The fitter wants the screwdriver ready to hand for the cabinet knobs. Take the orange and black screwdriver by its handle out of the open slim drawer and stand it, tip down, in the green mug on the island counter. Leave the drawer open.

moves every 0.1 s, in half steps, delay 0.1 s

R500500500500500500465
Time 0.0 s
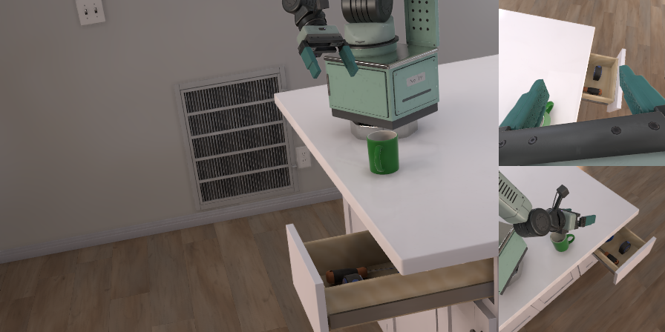C521 R538613659524564427413481455094e553506733

R498506496502504499500
R495516491505510497500
R493528486509516495500
R490536480512524494500
R490544476517528494500
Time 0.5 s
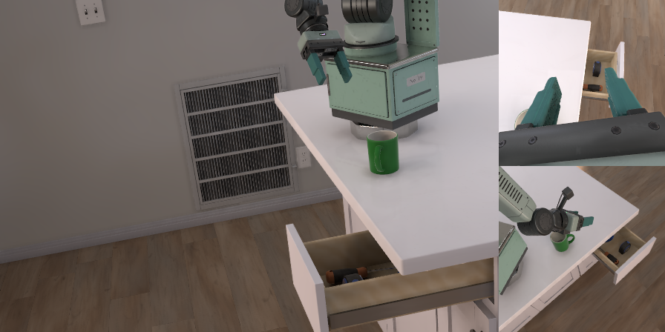C521 R536619656518568429407487464059e552508729

R489550474519532493500
R487550475517532494500
R486552473517534494500
R486552473516534492500
R487552475516534492500
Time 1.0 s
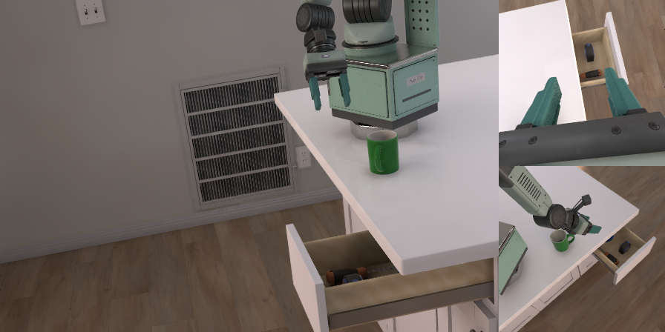C521 R533634648501579439400499496059e552514717

R487552475518534491500
R489550474516532492500
R489552474516534492500
R489552474517534494500
R487552475517534494500
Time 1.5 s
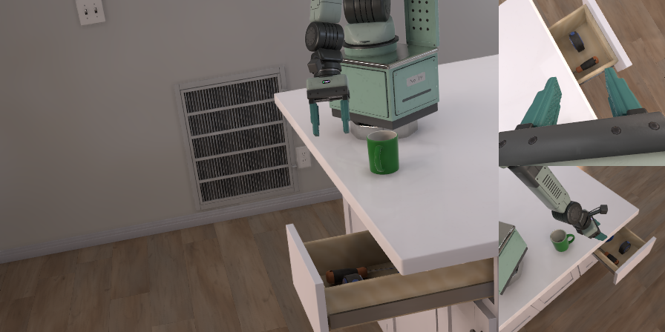C521 R529649641491588454404504528059e551523704

R489550474514534493500
R489550474512534494500
R491552473514534493500
R490552476514534493500
R488550477512536494500e478552466
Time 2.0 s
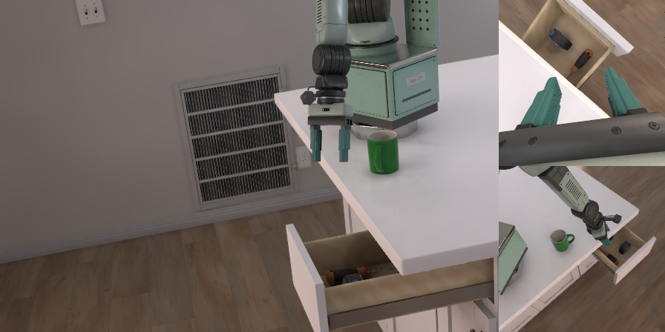C521 R527661635485594469417505556059e548536693

R492550475510534493500
R489550474510534493500
R492552475512536494500e476562472
R492552475512536494500e471566474
R490550476511536495500e475568477
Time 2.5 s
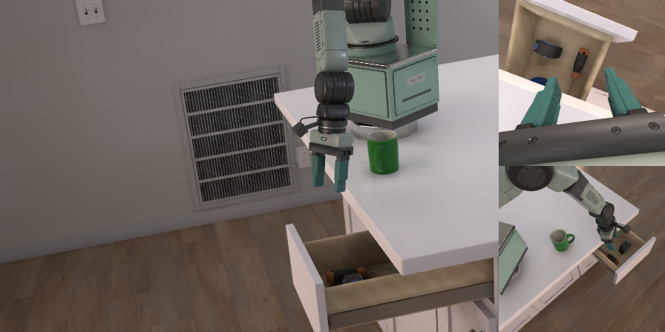C521 R524675628484598485440503580059e541552685

R492552475509536495500e481572476
R493554477509536495500e480576479
R494554479511536495500e480582483
R494554480508534494500e482584487
R497556481506530495500e487584488
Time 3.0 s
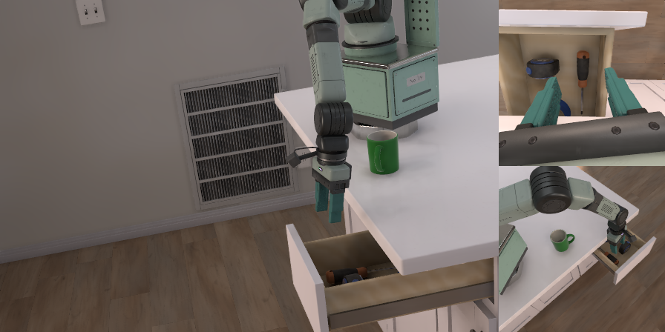C521 R523690622487599500471497596059e535574680

R498552487505524497500e490578494
R500548491505518497500
R500532496502510499500
R501512497500504500500
R500502500
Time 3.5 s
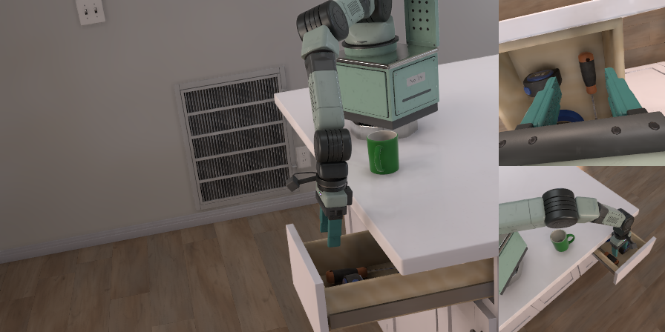C521 R522700620489599505485493599059e534588678

hold
hold
R502508499
R503522501
R506540504500498500500
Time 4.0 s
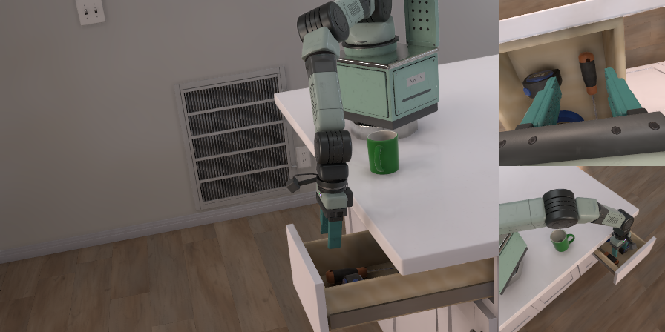C521 R523702620489599505485493599059e535590678

R507556505
R508566507
R507568505498500501500
R507564505
R507556505
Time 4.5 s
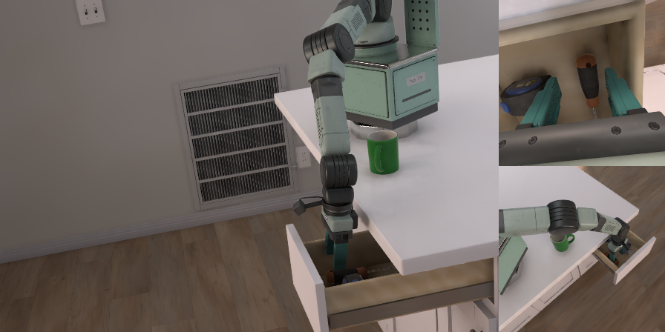C521 R525719622489599505484494599059e537605678

R505546504
R504540503
R503532501
R503522501
R501512502
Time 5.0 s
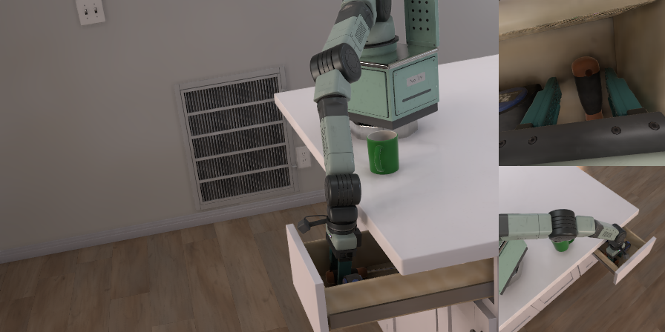C521 R526729622489599504484494599059e540615679

hold
hold
R500498500500500500460
R500500500500500500460
R499500498500500500460
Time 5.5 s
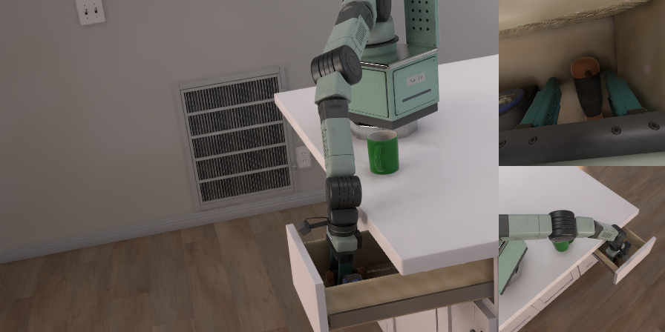C521 R526730623489599504484494599052e540616679

R500500500500500500460
R502500499500500500462
hold
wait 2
R497486499
R495468498
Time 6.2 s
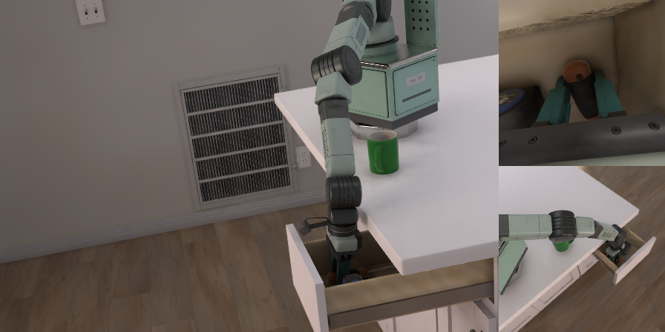C521 R526729623489599505484494599034e540615679

R489448497499500503500
R487432496498500505500
R485416497498502510500
R481408498497502515500e512398487
R472400498497502524500
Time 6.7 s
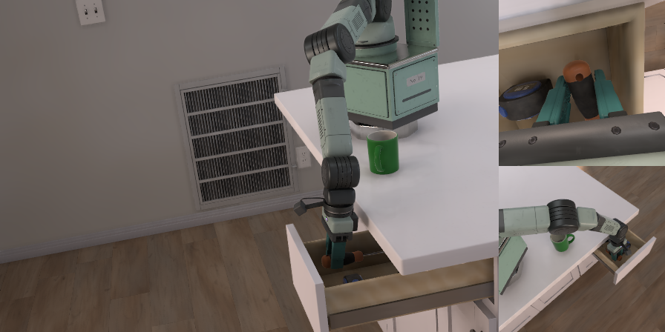C521 R522709622481598502485495599034e538593676

R464406500496504531500
R458416501496504536500
R454430503496502536500
R454436506494502537500
R456434511495502539500
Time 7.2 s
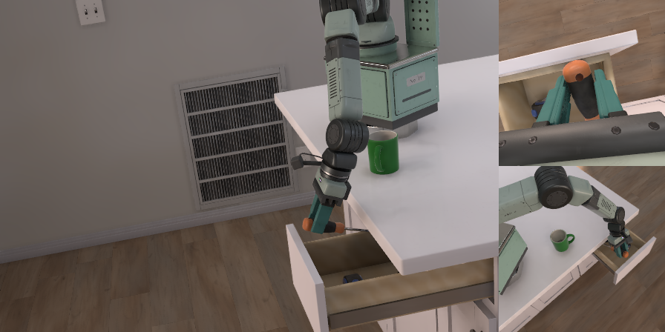C521 R512689622454589499489495599034e551574674

R461420520497502538500
R469410532498502535500
R482402540499502532500e575440511
R496400545501502529500
R511398548503500523500
